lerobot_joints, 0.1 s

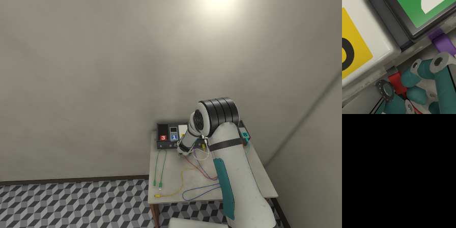R joints -21 53 106 47 -12 144, 639 179 34, 49 3 -87, -86 -14 -49, 30, tips 0 28 99, 14 -2 133, 7 19 135, -12 18 136, -15 -3 134. Torso joints 791. Base. Camera 24 198 922, 72 8 -69, 11 -99 0
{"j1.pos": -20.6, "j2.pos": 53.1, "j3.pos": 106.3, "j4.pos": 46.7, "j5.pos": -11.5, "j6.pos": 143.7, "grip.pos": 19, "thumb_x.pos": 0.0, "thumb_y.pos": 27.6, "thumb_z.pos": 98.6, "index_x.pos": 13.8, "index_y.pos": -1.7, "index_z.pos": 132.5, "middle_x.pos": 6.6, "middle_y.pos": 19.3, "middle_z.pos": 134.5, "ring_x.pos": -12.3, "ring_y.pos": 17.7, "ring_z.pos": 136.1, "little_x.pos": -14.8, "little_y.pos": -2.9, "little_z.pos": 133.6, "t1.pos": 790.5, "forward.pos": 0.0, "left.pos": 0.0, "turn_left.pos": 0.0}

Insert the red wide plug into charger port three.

{"j1.pos": -20.4, "j2.pos": 53.1, "j3.pos": 105.9, "j4.pos": 46.7, "j5.pos": -11.6, "j6.pos": 143.5, "grip.pos": 21, "thumb_x.pos": 0.0, "thumb_y.pos": 28.1, "thumb_z.pos": 99.4, "index_x.pos": 15.8, "index_y.pos": -2.7, "index_z.pos": 132.6, "middle_x.pos": 7.7, "middle_y.pos": 21.4, "middle_z.pos": 134.7, "ring_x.pos": -13.3, "ring_y.pos": 19.8, "ring_z.pos": 136.2, "little_x.pos": -16.8, "little_y.pos": -3.8, "little_z.pos": 133.6, "t1.pos": 790.6, "forward.pos": 0.0, "left.pos": 0.0, "turn_left.pos": 0.0}
